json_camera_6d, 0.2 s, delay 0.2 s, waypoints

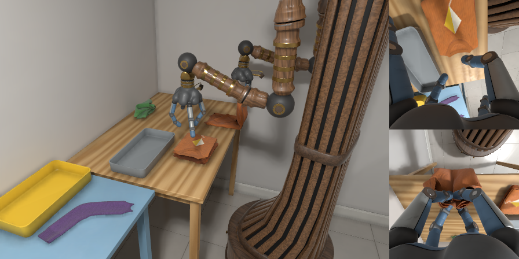R 264 -192 1658, -4 88 47, -90 17 -39, 8, tips 0 -15 176, 12 -3 175, -2 13 175, -12 1 174. L -34 -31 1308, -1 88 47, 98 -7 17, 54, tips 0 37 179, 146 0 157, 0 -37 178, -142 0 161. Base. Camera 1580, 2 -88 -47
{"right": {"position": [0.264, -0.192, 1.658], "rotation": [0.427, 0.439, -0.791, -0.904, 0.168, -0.394], "gripper": 0.008, "thumb": [0.000, -0.015, 0.176], "index": [0.012, -0.003, 0.175], "middle": [-0.002, 0.013, 0.175], "ring": [-0.012, 0.001, 0.174]}, "left": {"position": [-0.034, -0.031, 1.308], "rotation": [-0.185, -0.460, 0.868, 0.983, -0.074, 0.170], "gripper": 0.054, "thumb": [0.000, 0.037, 0.179], "index": [0.146, 0.000, 0.157], "middle": [0.000, -0.037, 0.178], "ring": [-0.142, 0.000, 0.161]}, "base": [0.000, 0.000, 0.000]}

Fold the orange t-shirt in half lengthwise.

{"right": {"position": [0.241, -0.190, 1.669], "rotation": [0.426, 0.400, -0.811, -0.904, 0.223, -0.365], "gripper": 0.000, "thumb": [0.000, -0.009, 0.173], "index": [0.002, 0.000, 0.169], "middle": [0.000, 0.003, 0.170], "ring": [-0.003, 0.000, 0.169]}, "left": {"position": [-0.033, -0.031, 1.308], "rotation": [-0.185, -0.462, 0.868, 0.983, -0.075, 0.170], "gripper": 0.055, "thumb": [0.000, 0.037, 0.179], "index": [0.146, 0.000, 0.158], "middle": [0.000, -0.037, 0.179], "ring": [-0.147, 0.000, 0.157]}, "base": [0.000, 0.000, 0.000]}
